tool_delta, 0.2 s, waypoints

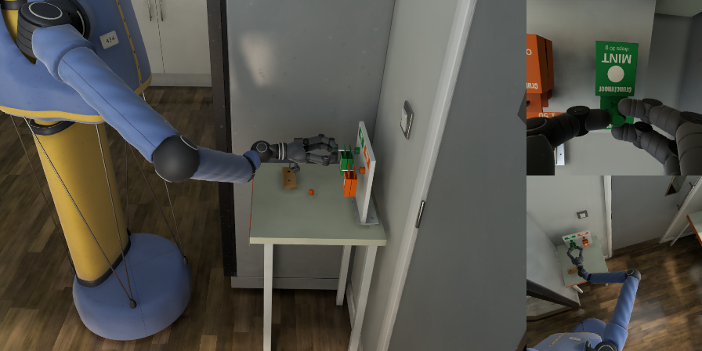R 260 893 1406, 100 1 6, -6 0 100, 3, tips 0 -15 158, 15 14 160, -15 8 159. Base. Camera 1073, 0 58 81, 100 0 0

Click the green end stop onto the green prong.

R499500504500500500497t500509496i500485490m500498499 B500500500
